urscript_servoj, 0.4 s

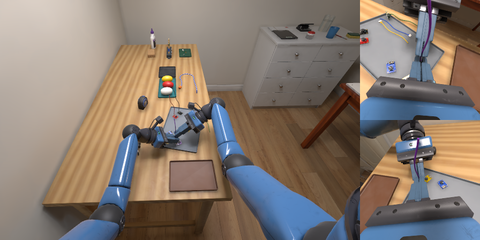R joints 7 42 54 59 -108 85, 630 -100 76, -16 84 -51, 98 19 1, 1. L joints -13 29 71 53 -77 111, 624 -88 41, 14 -83 -54, -99 -17 0, 6. Torso joints 580. Camera 110 -15 707, 69 -13 -72, -18 -98 0
servoj([0.1235, 0.7282, 0.9366, 1.0340, -1.8811, 1.4849]) # right
rq_move(253) # right
servoj([-0.2284, 0.5005, 1.2459, 0.9180, -1.3427, 1.9458]) # left
rq_move(239) # left
set_torso([0.580])

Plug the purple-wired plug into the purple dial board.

servoj([0.1234, 0.7311, 0.9291, 1.0328, -1.8788, 1.4812]) # right
rq_move(255) # right
servoj([-0.2264, 0.4996, 1.2300, 0.9221, -1.3344, 1.9314]) # left
rq_move(233) # left
